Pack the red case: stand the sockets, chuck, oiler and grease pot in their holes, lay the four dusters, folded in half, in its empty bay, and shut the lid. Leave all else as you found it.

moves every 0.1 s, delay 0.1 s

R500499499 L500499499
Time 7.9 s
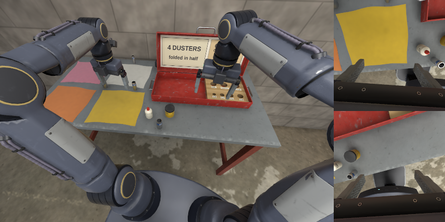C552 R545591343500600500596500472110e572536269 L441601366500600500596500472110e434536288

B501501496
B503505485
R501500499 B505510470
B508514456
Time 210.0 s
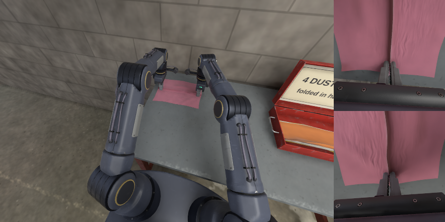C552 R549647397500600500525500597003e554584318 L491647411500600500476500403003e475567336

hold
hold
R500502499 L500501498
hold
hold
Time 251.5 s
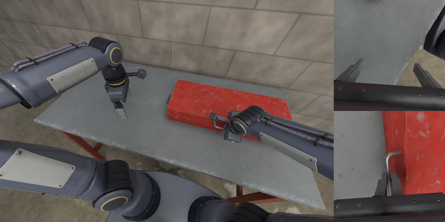C552 R567630326513591540525458587009e577532241 L459605339500600500507500400110e421539271

R500499499500500500500
hold
hold
hold
R500499499500501500513
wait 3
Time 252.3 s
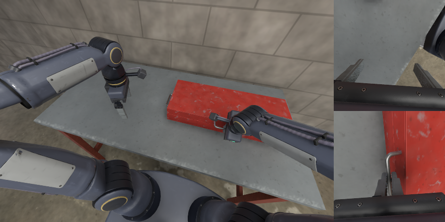C552 R568630326513591539525459588014e577532241 L459605339500600500507500400110e421539270

R500500499
hold
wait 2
R498492496501501501500
R497483493501502502503
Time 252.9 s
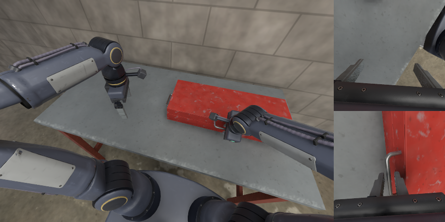C552 R568630326513591539526459587022e577532241 L459605339500600500507500400110e421539270

R499475488
R501472485500501500522
R508472481497504502500
R515476479495507505540
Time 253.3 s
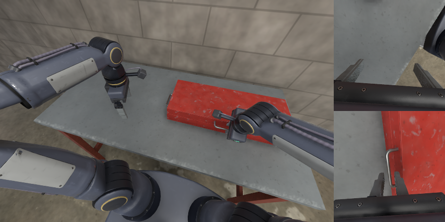C552 R567620322512591540528458586022e584534231 L459605339500600500507500400110e421539271

R521481479494509506530
R524484479493510505536
R525484479493511506500
R525484479493511506524
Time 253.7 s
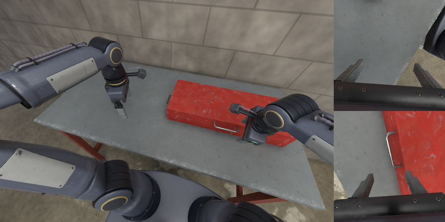C552 R574612314510594532540467586070e592539222 L459605339500600500507500400110e421539271

R522486480494509505500
R520487483495508504512
R516489487496507503500
R512492490496505503500e504504496
